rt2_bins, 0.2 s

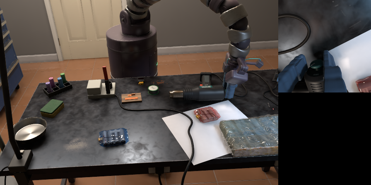R 594 -249 32, -5 8 -100, 37 -92 -10, 40. Camera 659 -1314 737, -36 75 -56, 91 40 -5

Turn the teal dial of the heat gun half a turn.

0 128 128 126 155 138 129 167
